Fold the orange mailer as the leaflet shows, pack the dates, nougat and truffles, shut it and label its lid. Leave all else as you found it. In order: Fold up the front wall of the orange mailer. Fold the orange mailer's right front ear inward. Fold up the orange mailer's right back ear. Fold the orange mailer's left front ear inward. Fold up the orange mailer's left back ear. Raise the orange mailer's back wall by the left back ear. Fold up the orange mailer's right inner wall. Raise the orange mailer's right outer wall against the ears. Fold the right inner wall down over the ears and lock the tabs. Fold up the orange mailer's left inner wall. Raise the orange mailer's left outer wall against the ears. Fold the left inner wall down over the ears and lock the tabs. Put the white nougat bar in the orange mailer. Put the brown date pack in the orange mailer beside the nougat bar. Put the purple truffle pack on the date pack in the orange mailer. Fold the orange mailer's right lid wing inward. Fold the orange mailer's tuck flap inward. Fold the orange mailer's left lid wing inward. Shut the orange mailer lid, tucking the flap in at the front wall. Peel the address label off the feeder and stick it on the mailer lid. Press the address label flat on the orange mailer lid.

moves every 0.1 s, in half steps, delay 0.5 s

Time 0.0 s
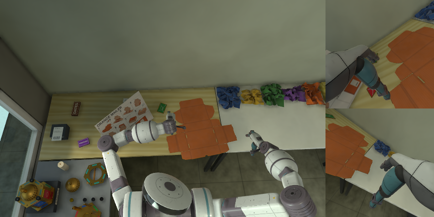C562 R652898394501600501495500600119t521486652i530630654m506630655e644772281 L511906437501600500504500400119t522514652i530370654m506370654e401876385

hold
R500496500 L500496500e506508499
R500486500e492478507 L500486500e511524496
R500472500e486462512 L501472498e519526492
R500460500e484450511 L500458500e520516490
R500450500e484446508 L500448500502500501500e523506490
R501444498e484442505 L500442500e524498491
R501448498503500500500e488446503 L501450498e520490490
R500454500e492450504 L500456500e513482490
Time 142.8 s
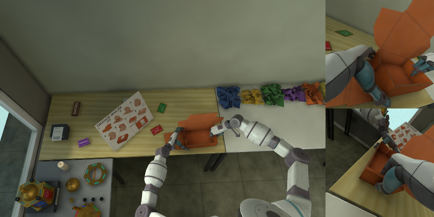C562 R596930424493600502400493494003t522539653i525569654m509555574e708863356 L540933418586550512512502401119t520528642i530354641m506355646e470893277

hold
Rt500503500m499499511
R506544499
hold
Rt500505499
hold
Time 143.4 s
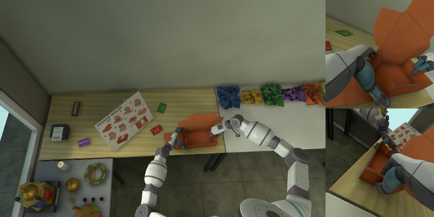C562 R596930424493600502400493494004t522538653i525569654m509556575e708863356 L540933418586550511512502401119t520528642i530354641m506355645e470893277

hold
hold
hold
hold
hold
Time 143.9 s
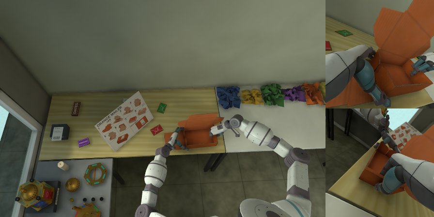C562 R596930424494600502400494494005t522537653i525570654m509556576e707863356 L541933418586550511512502401119t520528642i530354641m506355645e470893277

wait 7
Lt499495502m501505501
hold
Rt500506499i500498500m500499510
R508546499t501514496i502490497
R508550499t502525492i503481492m500499509
R508552499t503531489i504477489m500499506
R510556497m500500505
Rt503531489m500500504
R510556497
hold
Rm500499504
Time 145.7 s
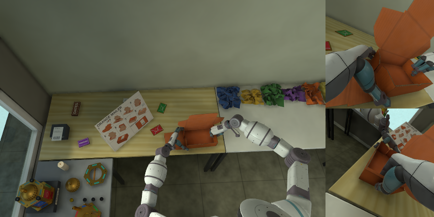C562 R596930424494600502400494494000t522538653i526562652m509556575e707863356 L541933418586550511512502401119t520528642i530354641m507354645e470892277

Rt503530490i502483492
Rt502525492i501488495
Rt501521493i501491496
Rt501519494i501494497
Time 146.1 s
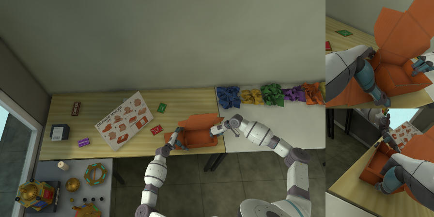C562 R596930425495600503400495494000t522538653i527562652m509556575e707862356 L541933418586550511512502401119t520528642i530354641m507354645e470892277

Rt501517495i500495498
Rt501516496i501496499
Rt501515496i501497499
hold
Ri500497499
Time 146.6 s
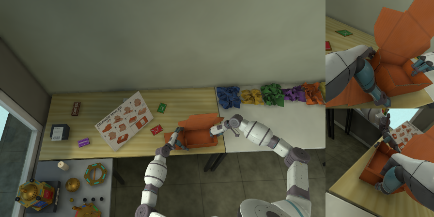C562 R596930424495600502400495494001t522538653i526562652m509556575e707862356 L541933418586550511512502401119t521528642i530354641m507354645e470892277

Rt501513497i500499499 Lt500496502m500504501
R510550497t500511498i499501500m500500504 L501508506t500498501i500501501m500502501
R510544497t500509498i499502500e503514490 L502510507t499500500i500499500m500499500
R510536497t500508498i499502501 L505510506t499501499i500499499m500499499
R510530497t500507498i499503501m500499505 L505508506m500499499
